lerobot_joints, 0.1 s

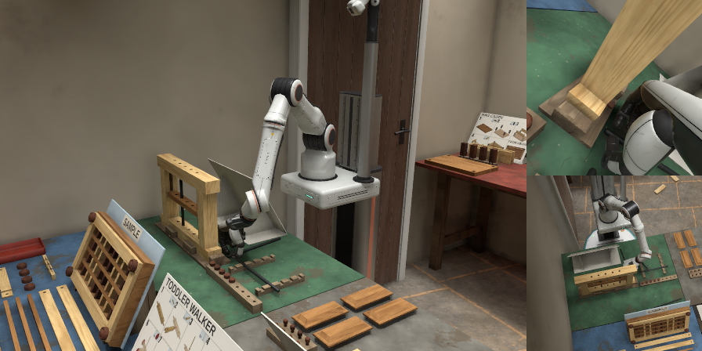R joints -26 47 109 147 -59 -14, 539 81 763, 0 -2 -100, 11 -99 2, 6, tips 25 47 155, 25 87 157, 9 62 105, -14 57 93, -30 55 85. Torso joints 577. Base. Camera 1351 1583 1595, -52 -81 -29, -84 54 0
{"j1.pos": -25.9, "j2.pos": 46.9, "j3.pos": 108.7, "j4.pos": 147.1, "j5.pos": -59.0, "j6.pos": -14.3, "grip.pos": 4, "thumb_x.pos": 24.5, "thumb_y.pos": 47.1, "thumb_z.pos": 154.7, "index_x.pos": 25.0, "index_y.pos": 86.5, "index_z.pos": 156.7, "middle_x.pos": 9.0, "middle_y.pos": 61.5, "middle_z.pos": 105.3, "ring_x.pos": -13.8, "ring_y.pos": 57.4, "ring_z.pos": 93.4, "little_x.pos": -30.0, "little_y.pos": 55.0, "little_z.pos": 85.0, "t1.pos": 576.6, "forward.pos": 0.0, "left.pos": 0.0, "turn_left.pos": 0.0}

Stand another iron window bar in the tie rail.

{"j1.pos": -25.8, "j2.pos": 47.6, "j3.pos": 108.4, "j4.pos": 146.6, "j5.pos": -58.7, "j6.pos": -14.0, "grip.pos": 4, "thumb_x.pos": 25.0, "thumb_y.pos": 47.4, "thumb_z.pos": 154.7, "index_x.pos": 24.8, "index_y.pos": 85.5, "index_z.pos": 157.0, "middle_x.pos": 9.0, "middle_y.pos": 62.1, "middle_z.pos": 105.1, "ring_x.pos": -13.9, "ring_y.pos": 57.5, "ring_z.pos": 93.3, "little_x.pos": -30.0, "little_y.pos": 55.5, "little_z.pos": 84.5, "t1.pos": 576.6, "forward.pos": 0.1, "left.pos": 0.0, "turn_left.pos": 0.0}
